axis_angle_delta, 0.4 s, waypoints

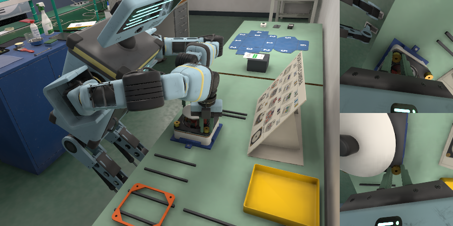R 466 -66 81, 0 1 -100, 98 20 0, 23. L 351 68 80, 0 0 -100, 95 30 0, 22. Base. Camera 668 -869 700, -33 77 -55, 93 35 -7

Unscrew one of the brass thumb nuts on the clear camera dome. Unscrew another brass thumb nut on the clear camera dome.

right position: -0.1 0.1 0.0; rotation: -0.01 -0.01 1.00 48.1; gripper: 0.0
left position: 0.0 0.0 0.0; rotation: 0.00 0.00 1.00 48.2; gripper: 0.0
